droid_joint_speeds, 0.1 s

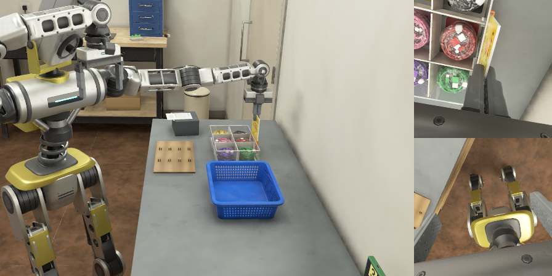R joints 140 11 -90 93 -40 97 -95, 278 22 419, 0 0 -100, 0 -100 0, 110. L joints 62 74 -29 29 -124 99 -93, 296 744 150, 0 0 -100, 65 76 0, 2. Torso joints 448. Base. Camera 1290 -627 805, -62 67 -41, 72 69 4

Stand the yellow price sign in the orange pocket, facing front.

[0.00, 0.00, 0.00, 0.01, 0.00, 0.00, 0.00, 0.00, -0.48, 0.00, 0.08, 0.04, 0.31, -0.24, 0.05, 1.00, 0.000, 0.000, 0.000, 0.00]
